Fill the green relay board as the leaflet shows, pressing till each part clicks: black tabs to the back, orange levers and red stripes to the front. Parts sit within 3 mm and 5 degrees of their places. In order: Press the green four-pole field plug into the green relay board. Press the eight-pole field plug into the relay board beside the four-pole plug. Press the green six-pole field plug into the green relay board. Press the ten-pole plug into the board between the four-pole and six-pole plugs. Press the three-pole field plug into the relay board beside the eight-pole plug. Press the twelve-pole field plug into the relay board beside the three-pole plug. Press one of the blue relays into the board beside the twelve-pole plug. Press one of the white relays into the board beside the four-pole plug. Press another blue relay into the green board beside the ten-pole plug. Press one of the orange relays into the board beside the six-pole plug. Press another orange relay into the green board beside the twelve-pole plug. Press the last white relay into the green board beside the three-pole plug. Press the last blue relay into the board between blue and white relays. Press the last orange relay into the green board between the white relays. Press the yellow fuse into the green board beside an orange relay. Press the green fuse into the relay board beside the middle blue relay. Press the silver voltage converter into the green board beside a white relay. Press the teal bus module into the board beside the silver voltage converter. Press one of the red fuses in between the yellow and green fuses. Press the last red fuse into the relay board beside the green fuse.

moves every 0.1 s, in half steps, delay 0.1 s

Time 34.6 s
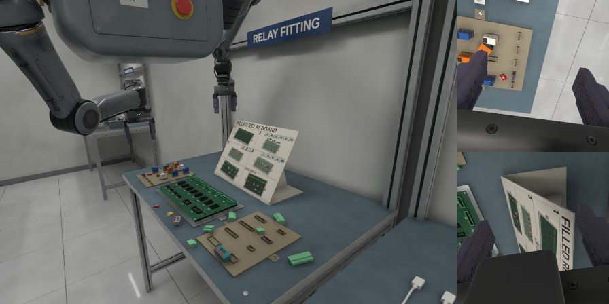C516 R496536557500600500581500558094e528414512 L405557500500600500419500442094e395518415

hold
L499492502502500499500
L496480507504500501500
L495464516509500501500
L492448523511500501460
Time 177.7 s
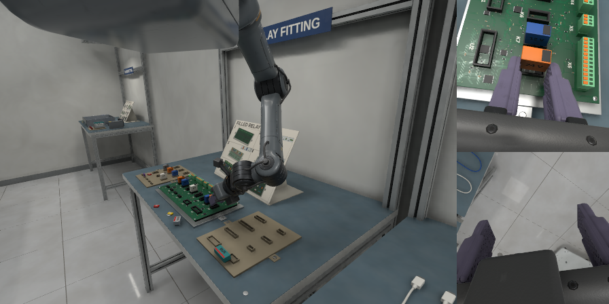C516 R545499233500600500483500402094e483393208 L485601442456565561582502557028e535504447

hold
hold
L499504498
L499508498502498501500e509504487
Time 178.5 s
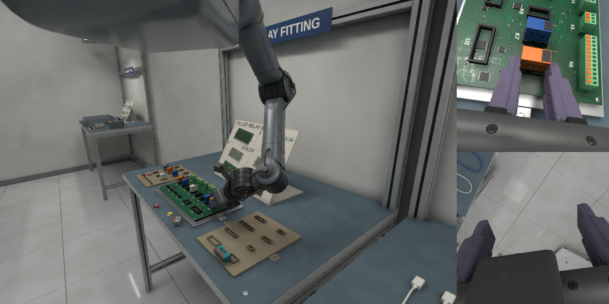C516 R545499233500600500483500402094e483393208 L486603442455563563581500558028e538507443

hold
hold
hold
L500504500
L500502500498500499510e508494500
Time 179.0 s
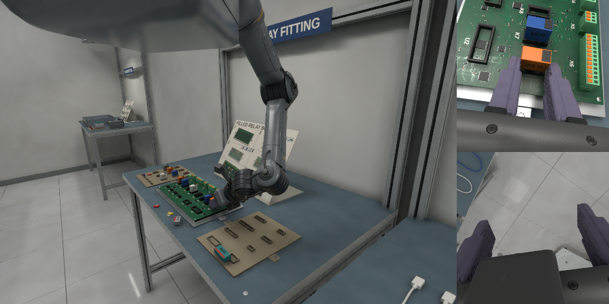C516 R545499233500600500483500402094e483393208 L486604442454562564581500558028e539507441

L500500500499500498508
L500500500499500498500
hold
hold
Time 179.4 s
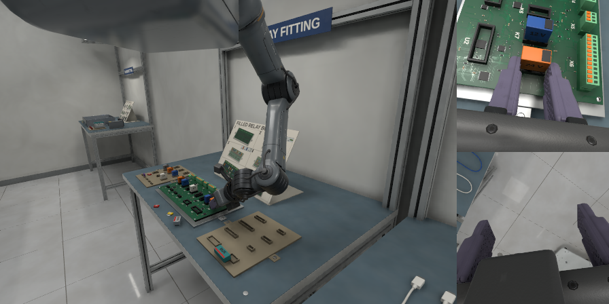C516 R545499233500600500483500402094e483393208 L486604441455563564581500558032e540507440

hold
hold
L498496501493500496500
L496490501484500490500
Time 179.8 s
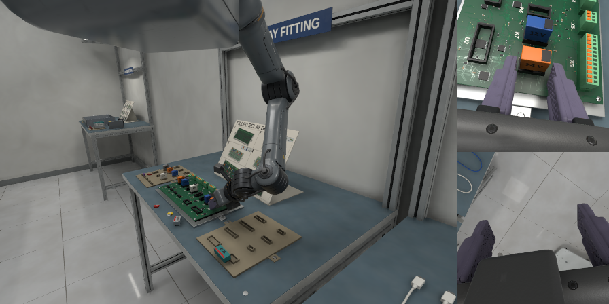C516 R545499233500600500483500402094e483393208 L486604442455563563581500558036e540506441

L498484507478500484500
L497480505473500479500
L497478505468500478500
L495478504466498479500
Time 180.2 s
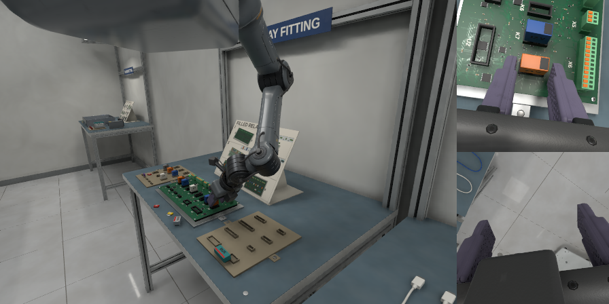C516 R545499233500600500483500402094e483393208 L485601442463577552582500558036e537496453

L494482502468498478500
L498488499468500478500e429408568
L500496500468500478500e427416556
L500500506468500476500
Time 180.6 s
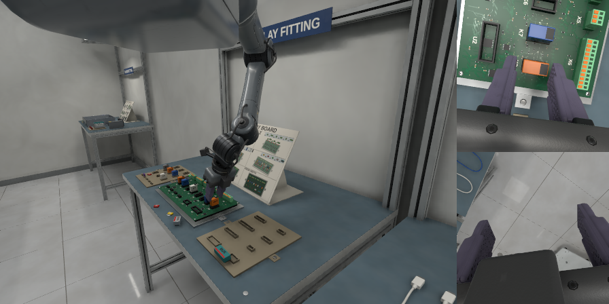C516 R545499233500600500483500402094e483393208 L484597442476592532581501559036e525476471

L503504503467500474500
L503504503470502476500e467472514
L501502504473502479500
L499500504481500485500
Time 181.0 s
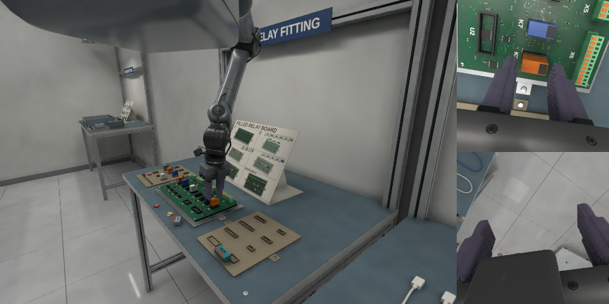C516 R545499233500600500483500402094e483393208 L484597443493599510581500558036e516466476

L502500499489500491500
hold
hold
L500502500500500500464
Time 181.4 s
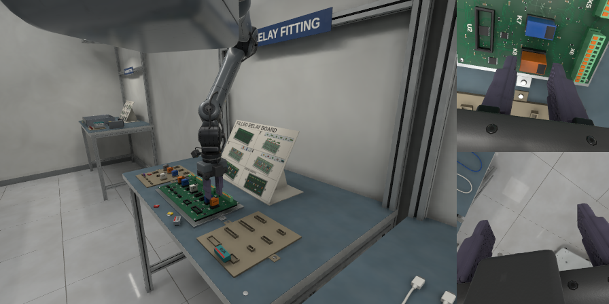C516 R545499233500600500483500402094e483393208 L484597444500600500581500558036e514464477

hold
hold
hold
hold
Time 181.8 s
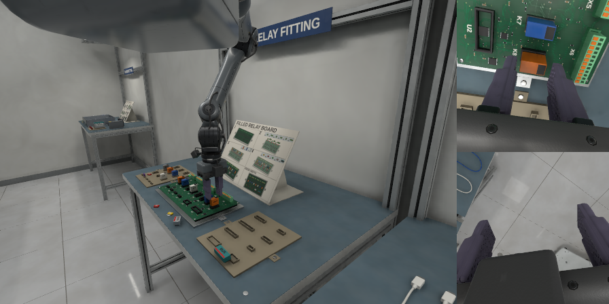C516 R545499233500600500483500402094e483393208 L484597444500600500581500558036e514465477

hold
hold
hold
hold
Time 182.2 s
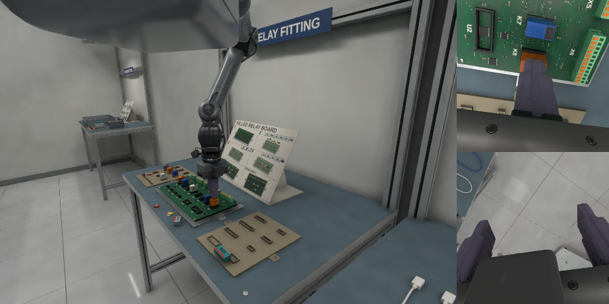C516 R545499233500600500483500402094e483393208 L484597444500600500581500558000e514465477

L499504498
L499508498
L500514500
L501518502
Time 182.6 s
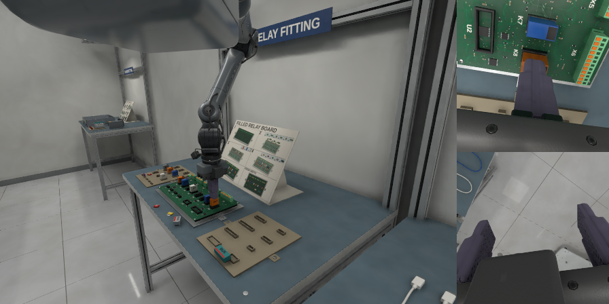C516 R545499233500600500483500402094e483393208 L484598443500600500581500558000e514466476

L501518502
L500520500
L500516500
hold
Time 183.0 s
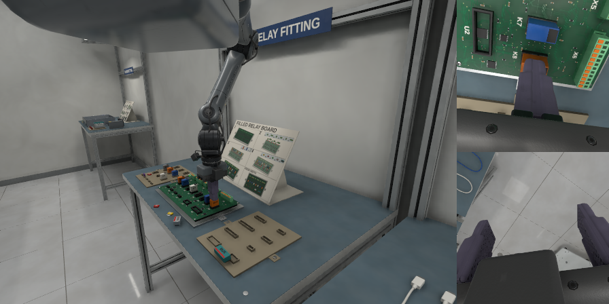C516 R545499233500600500483500402094e483393208 L484600443500600500581500558000e514467476

L500508500
L500502500
L500500500
hold
hold
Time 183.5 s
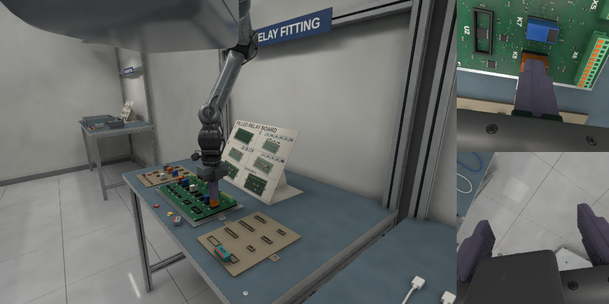C516 R545499233500600500483500402094e483393208 L484600443500600500581500558000e514467476

L500496500
L500492500
L501490502
L501488502
